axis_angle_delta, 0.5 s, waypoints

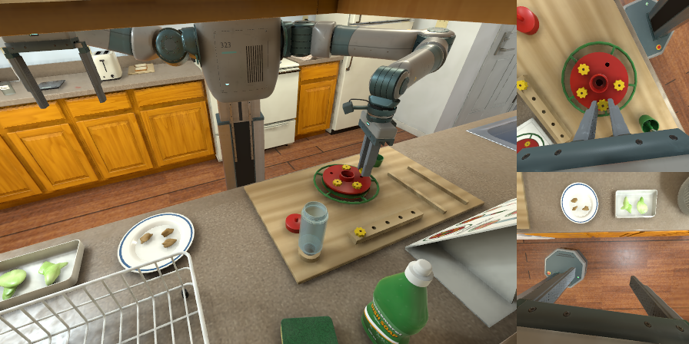R 353 -488 316, 0 0 -100, 0 -100 0, 128. L 540 288 78, 0 0 -100, -97 22 0, 24. Base. Camera 1059 -147 519, -79 16 -59, 22 98 -3

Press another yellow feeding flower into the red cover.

right position: 0.0 0.0 0.0; rotation: -0.77 -0.64 0.04 0.1
left position: -0.2 -0.1 -0.6; rotation: 0.33 0.94 -0.02 0.4; gripper: 0.0
base: 0.0 0.0 0.0
